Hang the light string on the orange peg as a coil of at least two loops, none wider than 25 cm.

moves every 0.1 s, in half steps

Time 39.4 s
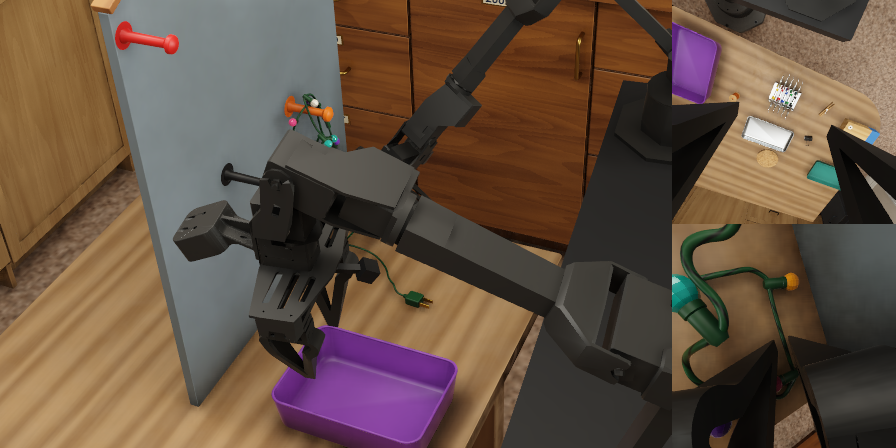C538 R488794619451587508424453544010 L481685435501600500464500407066

R494496502
R495498504
R495498504
hold
hold
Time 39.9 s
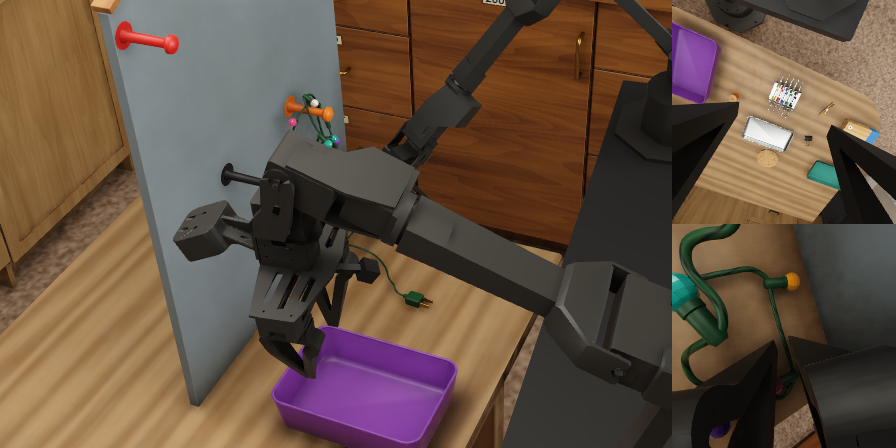C538 R488795619451587508424453544010 L481685435501600500464500407066

R488496504
R481496504
hold
R481496504500502503490
R485496503
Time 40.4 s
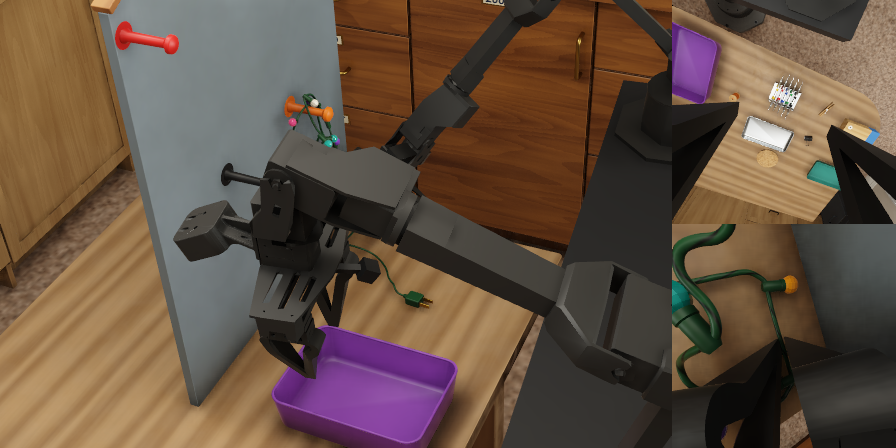C538 R487795619451587508423453544001 L481685435501600500464500407066

R488496504
hold
hold
hold
hold
R510462497
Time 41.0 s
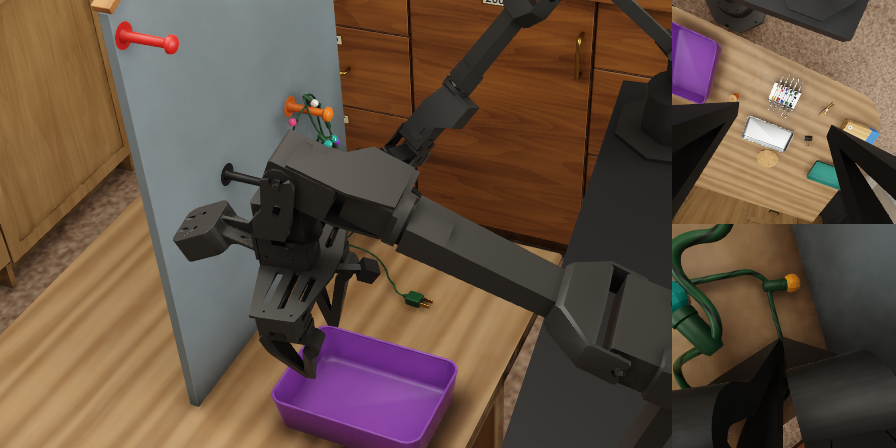C538 R487795619451587508424453544001 L481685435501600500464500407066

R532430489
R545388477498502507500
R539350462495502514500
R528326447493502518500
R522316439491504519500
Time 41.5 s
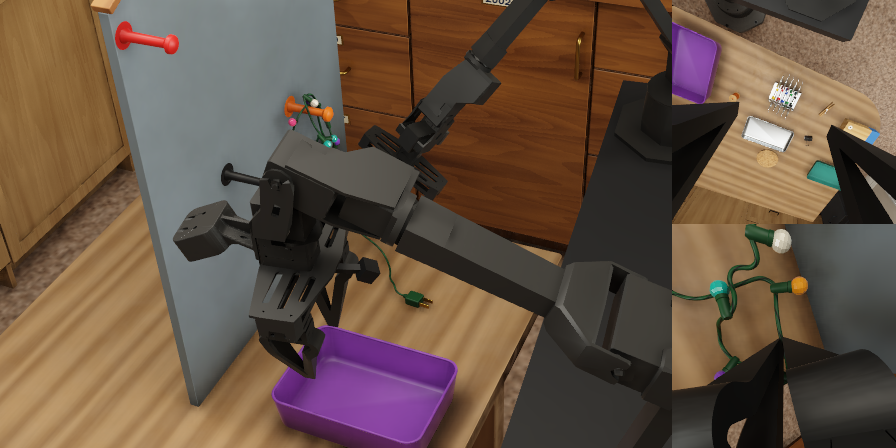C538 R495780615450586508425452546001 L481685435501600500464500407066

R516308437490504520500
R511304437488504521500
R516304444488504521500
R518304450486504522500
R518300447486504525500
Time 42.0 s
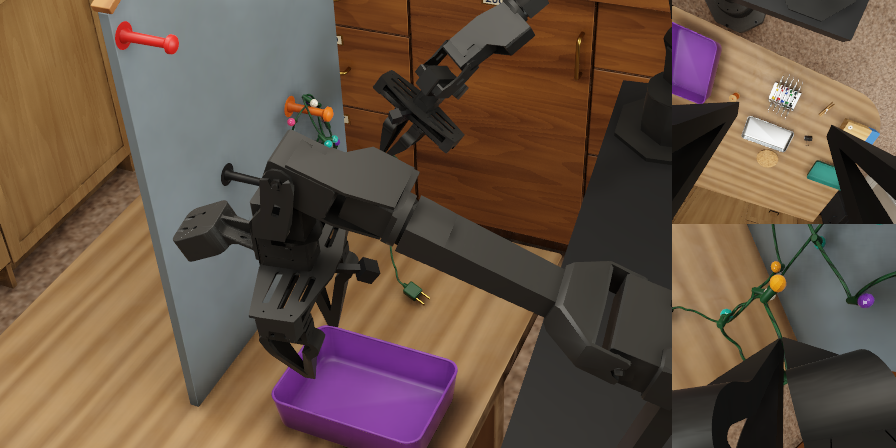C538 R499748604442581505431448551001 L481685435501600500464500407066

R519300444486504525500
R522300439485504523500
R521304437485504523500
R510324443485504523500
R496356454485504523500
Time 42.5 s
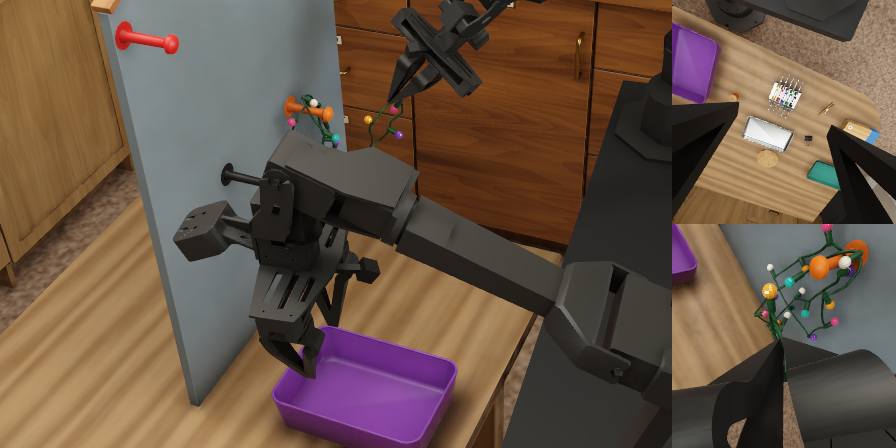C538 R503716592433574500439445557001 L481685435501600500464500407066

R474410467485504523500
R456458480486502522500
R439504490486502522500
R432538498488502521500
R445534503490502517500
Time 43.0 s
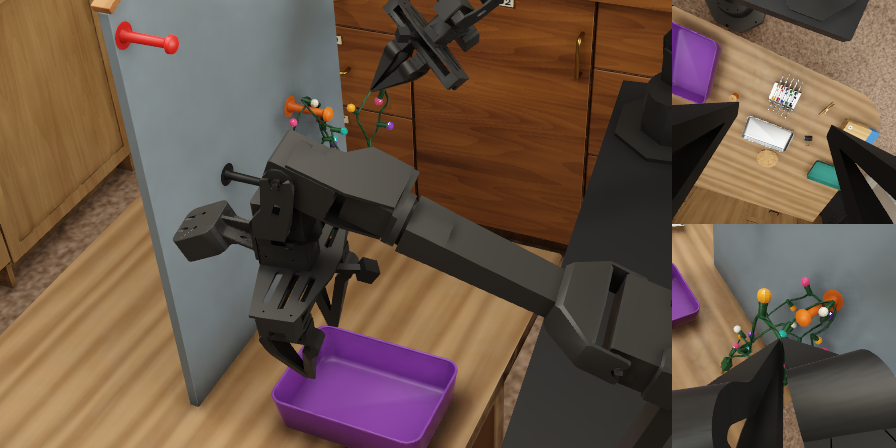C538 R496711588425566496447444564001 L481685435501600500464500407066

hold
R488502501
R496494498
hold
hold
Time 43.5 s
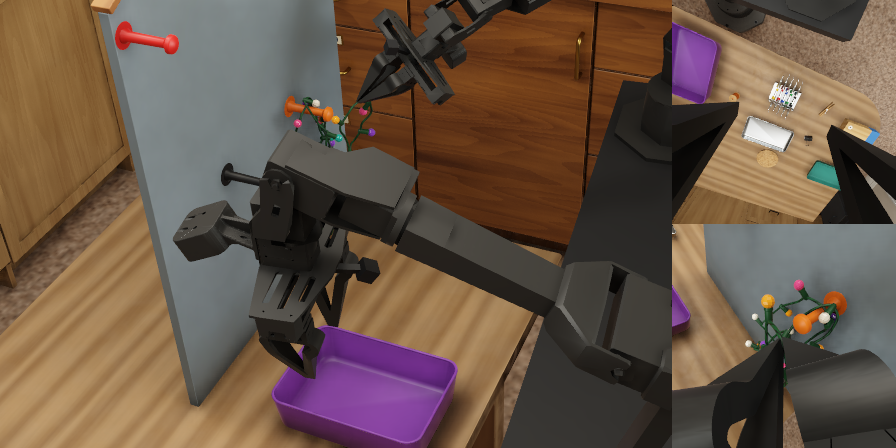C538 R492715588422563495450443565001 L481685435501600500464500407066

hold
hold
hold
hold
hold
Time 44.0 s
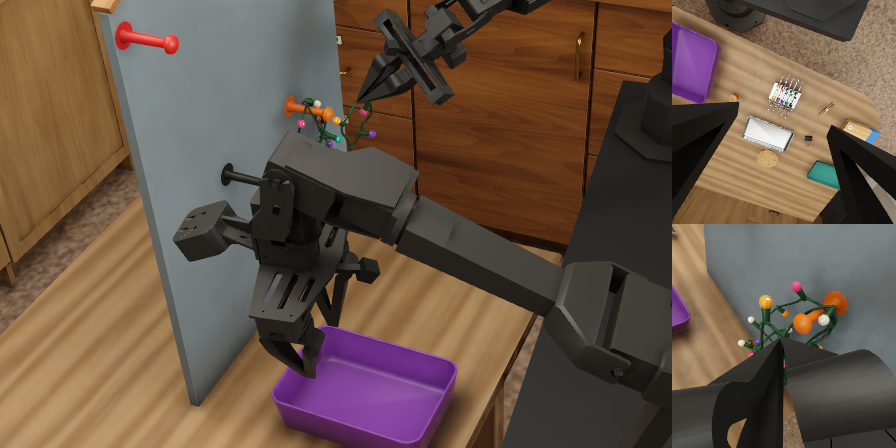C538 R492715588422563495450443565001 L481685435501600500464500407066

hold
hold
hold
hold
hold
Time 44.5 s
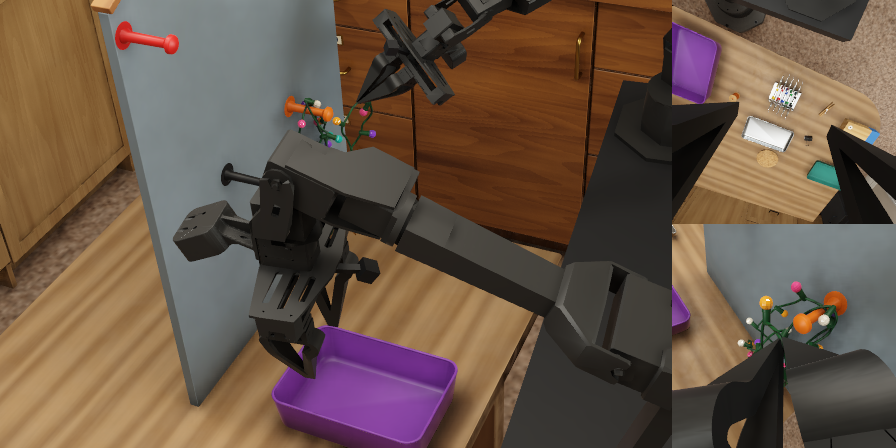C538 R492715588422563495450443565001 L481685435501600500464500407066

hold
hold
hold
hold
hold
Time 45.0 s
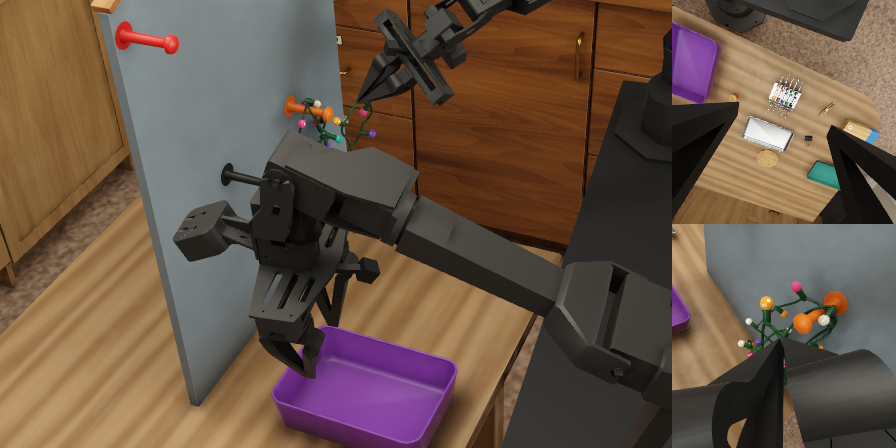C538 R492715588422563495449443565001 L481685435501600500464500407066

hold
hold
hold
hold
hold
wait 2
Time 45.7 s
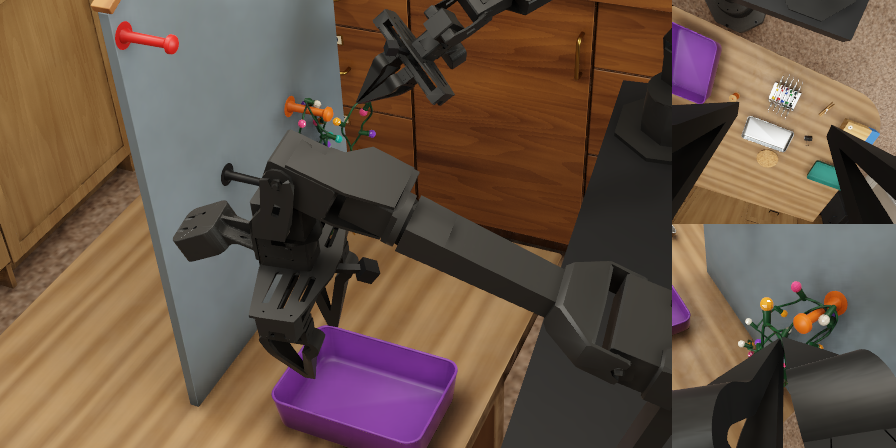C538 R492715588422563495449443565001 L481685435501600500464500407066

hold
hold
R478486506
R457486516
R440480524
R437476529
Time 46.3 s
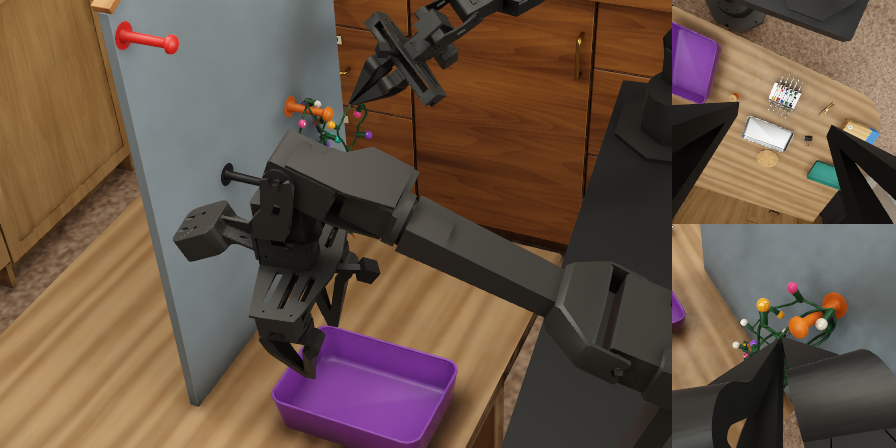C538 R488716590423564495448443564001 L481685435501600500464500407066

R440474526
R444476521
R444480526
R448486533
R455496540
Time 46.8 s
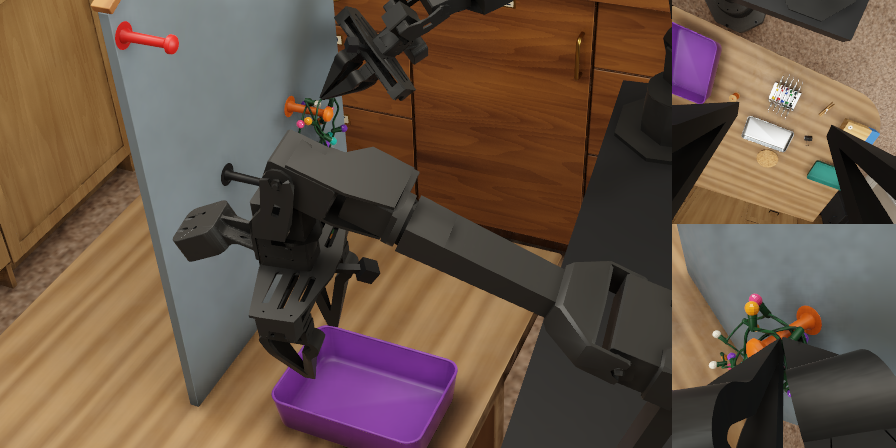C538 R478717595423564495448443564001 L481685435501600500464500407066

R465502538
R477498526
hold
hold
hold
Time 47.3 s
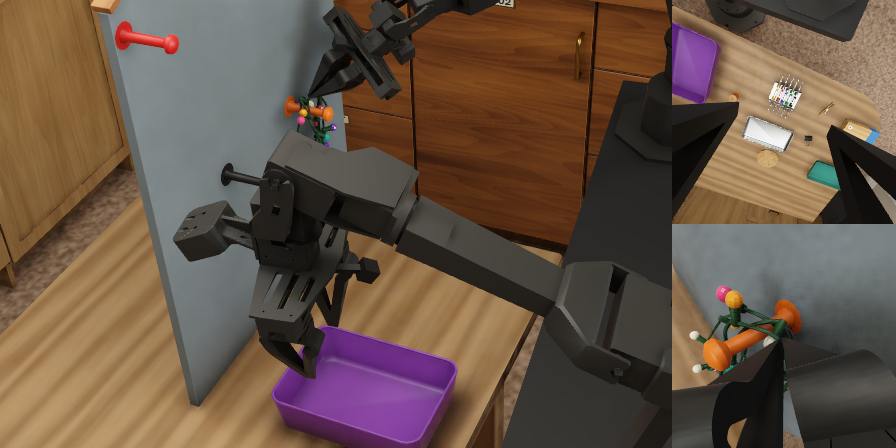C538 R474719600423563495449443565001 L481685435501600500464500407066

hold
hold
hold
hold
hold
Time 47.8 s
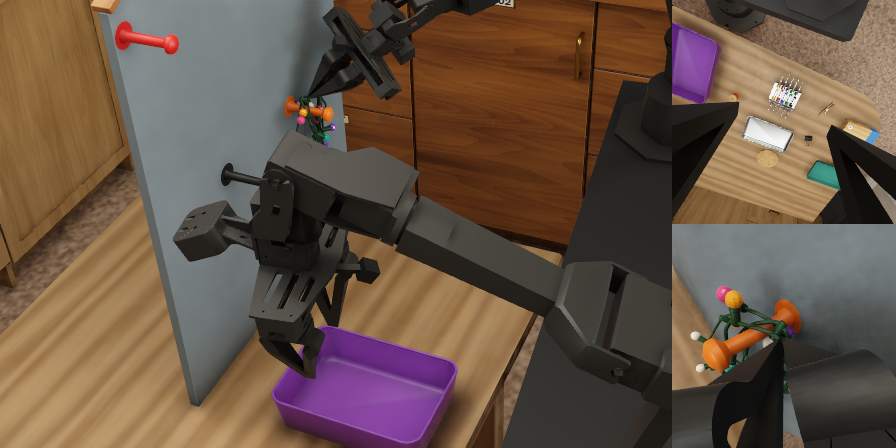C538 R474719600423563495449443565001 L481685435501600500464500407066

hold
hold
hold
hold
hold
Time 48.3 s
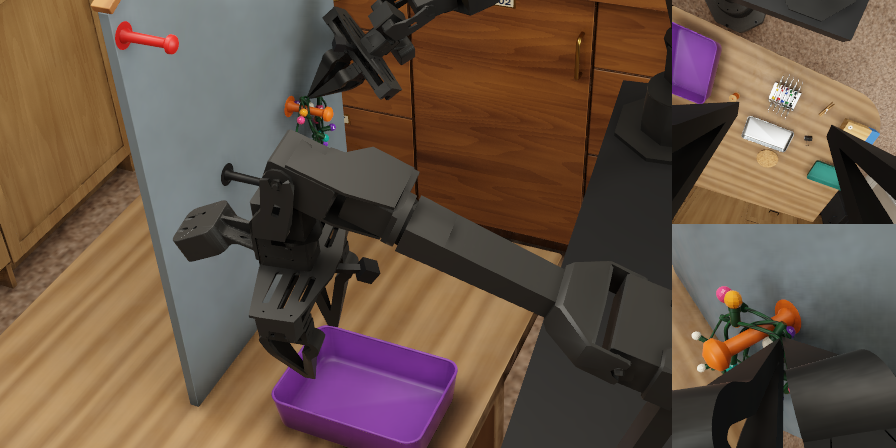C538 R474719600423563495449443565001 L481685435501600500464500407066

R495486504500500503512
hold
hold
R495484504
R498482504
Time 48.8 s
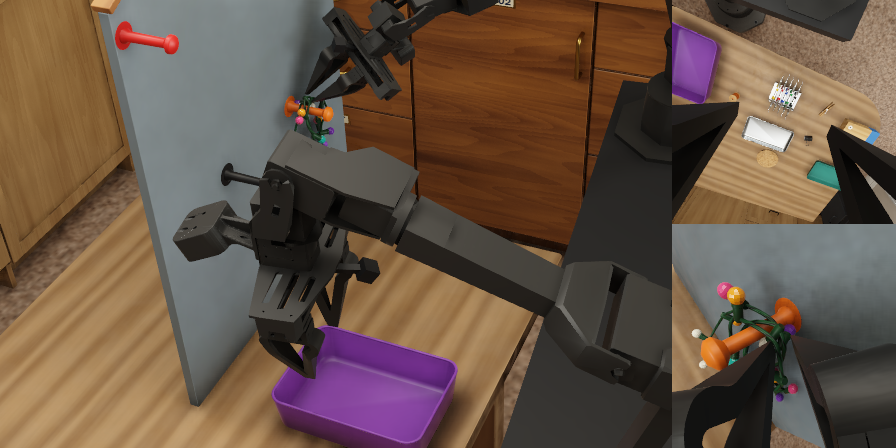C538 R474719600423564495449443565013 L481685435501600500464500407066

R513478511
R533470518
R555458522500498507500
R573434519502494513500
R590426508505488516500
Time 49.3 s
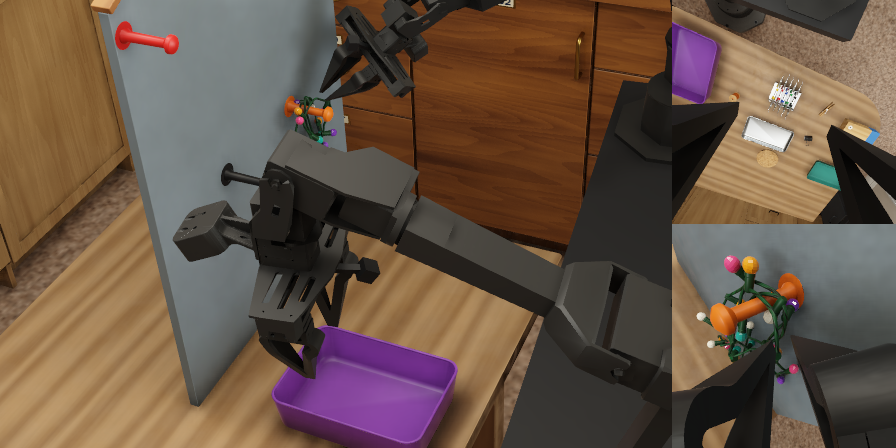C538 R481720603424564495448443564013 L481685435501600500464500407066

R605430498509484519526
R615438481510480520500
R617446464511478522540
R617452454511478522500
R612458450511480519500
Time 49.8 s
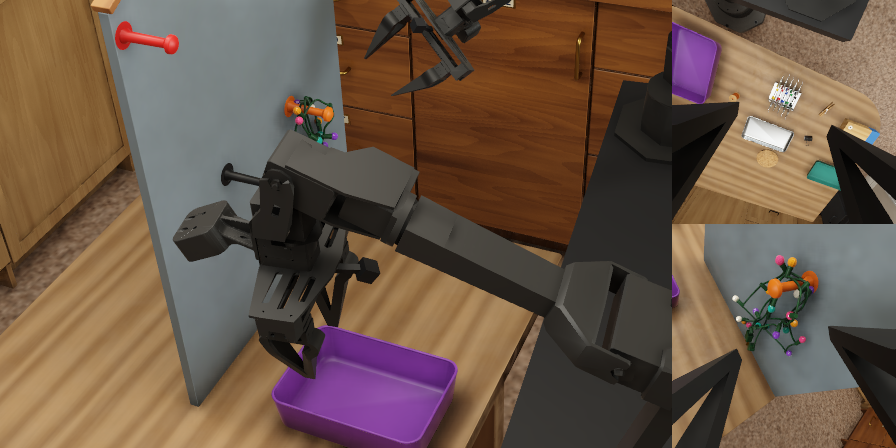C538 R502712600419558490447435554065 L481685435501600500464500407066

R583464462509484516500
hold
R519480496
hold
hold
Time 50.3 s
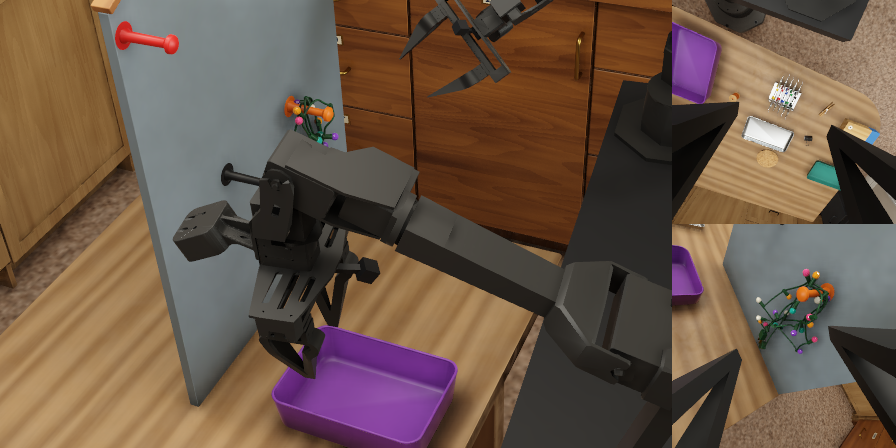C538 R512711595417555487446430548065 L481685435501600500464500407066

hold
hold
hold
hold
hold
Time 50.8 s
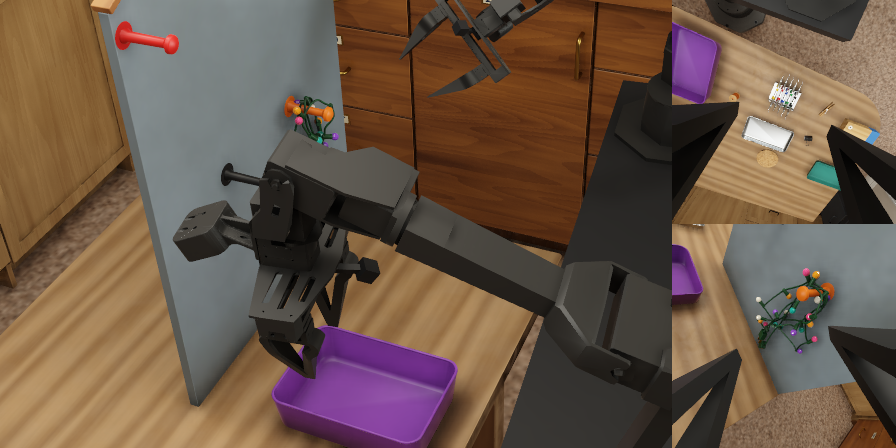C538 R512711595417555487446430547065 L481685435501600500464500407066

hold
hold
hold
hold
hold
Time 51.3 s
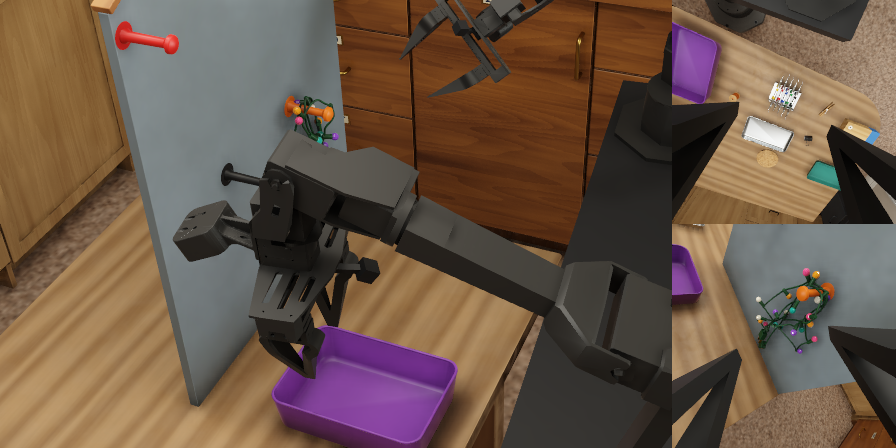C538 R512711595417555487446430547065 L481685435501600500464500407066

hold
hold
hold
hold
hold
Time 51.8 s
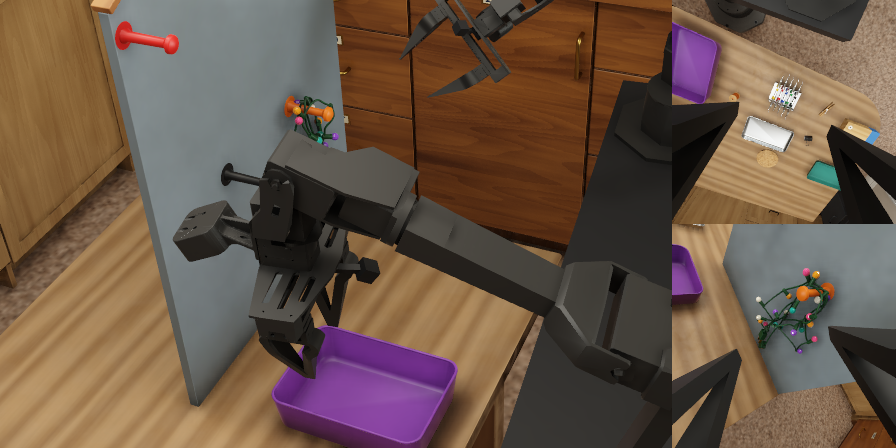C538 R512711595417555487446430547065 L481685435501600500464500407066

done
